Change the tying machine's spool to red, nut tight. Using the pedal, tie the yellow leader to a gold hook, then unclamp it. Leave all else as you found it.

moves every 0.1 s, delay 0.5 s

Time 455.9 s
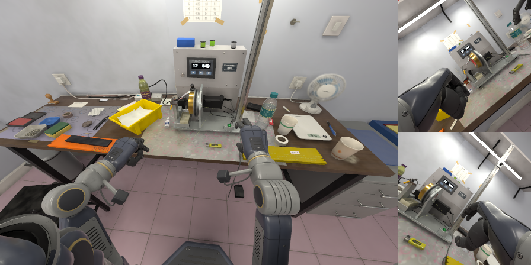C542 R536583337500564576500424564050t515515624i524579625m506579625r490540566l478539559e538634237 L451596329523574563475567430000t521456580i518452625m506456575r490460566l478461560e454636240 E506543

hold
hold
hold
hold
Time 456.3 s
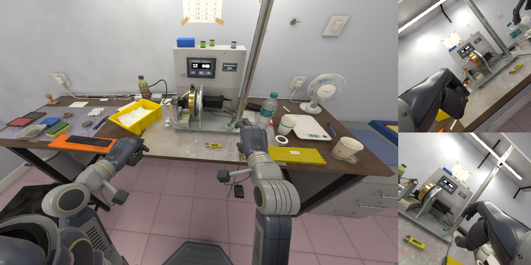C542 R536583337500564576500424564050t515515624i524579625m506579625r490540566l478539559e538634237 L451596329523574563475567430000t521456580i518452625m506456575r490460566l478461560e454636240 E506543

hold
hold
hold
hold
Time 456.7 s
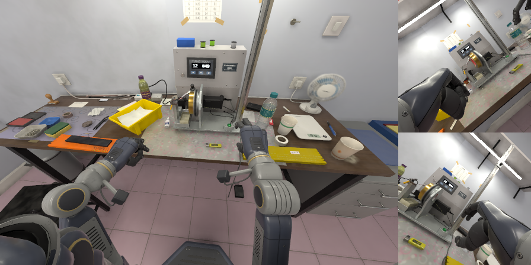C542 R536583337500564576500424564050t515515624i524579625m506579625r490540566l478539559e538634237 L451596329523574563475567430000t521456580i518452625m506456575r490460566l478461560e454636240 E506543

hold
hold
hold
hold
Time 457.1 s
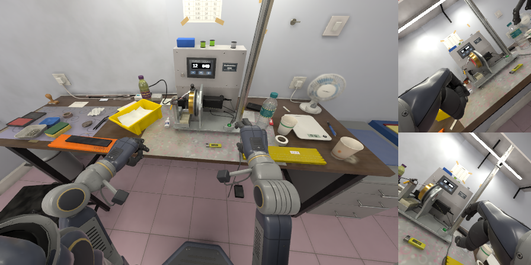C542 R536583337500564576500424564050t515515624i524579625m506579625r490540566l478539559e538634237 L451596329523574563475567430000t521456580i518452625m506456575r490460566l478461560e454636240 E506543

hold
hold
hold
hold
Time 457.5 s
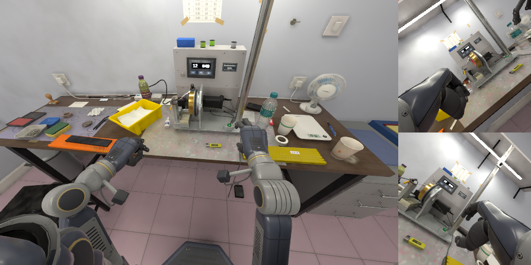C542 R536583337500564576500424564050t515515624i524579625m506579625r490540566l478539559e538634237 L451596329523574563475567430000t521456580i518452625m506456575r490460566l478461560e454636240 E506543

hold
hold
hold
hold
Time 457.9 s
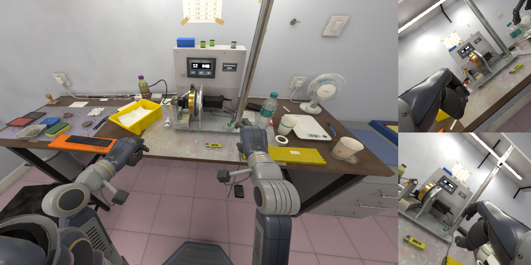C542 R536583337500564576500424564050t515515624i524579625m506579625r490540566l478539559e538634237 L451596329523574563475567430000t521456580i518452625m506456575r490460566l478461560e454636240 E506543

hold
hold
hold
hold
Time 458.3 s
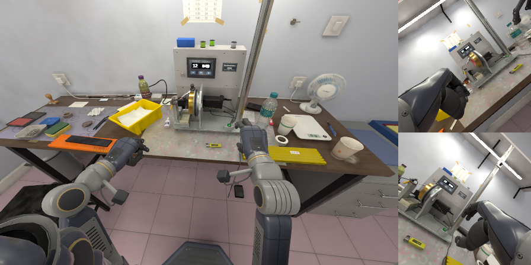C542 R536583337500564576500424564050t515515624i524579625m506579625r490540566l478539559e538634237 L451596329523574563475567430000t521456580i518452625m506456575r490460566l478461560e454636240 E506543

hold
hold
hold
hold
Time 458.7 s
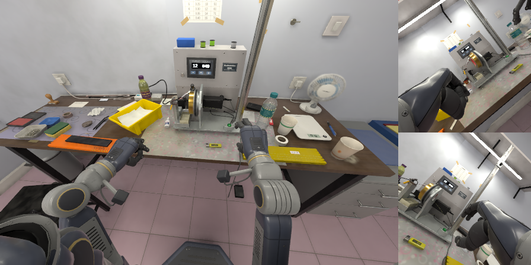C542 R536583337500564576500424564050t515515624i524579625m506579625r490540566l478539559e538634237 L451596329523574563475567430000t521456580i518452625m506456575r490460566l478461560e454636240 E506543

hold
hold
hold
hold
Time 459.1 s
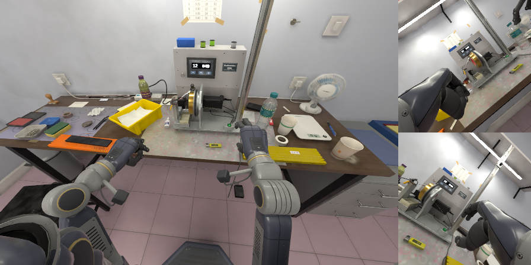C542 R536583337500564576500424564050t515515624i524579625m506579625r490540566l478539559e538634237 L451596329523574563475567430000t521456580i518452625m506456575r490460566l478461560e454636240 E506543

hold
hold
hold
hold
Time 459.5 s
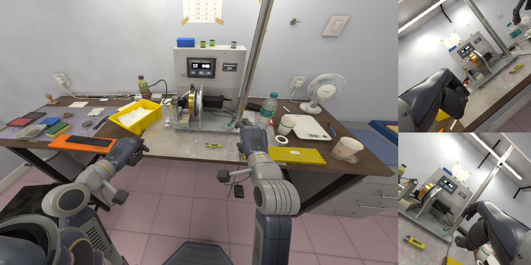C542 R536583337500564576500424564050t515515624i524579625m506579625r490540566l478539559e538634237 L451596329523574563475567430000t521456580i518452625m506456575r490460566l478461560e454636240 E506543

done
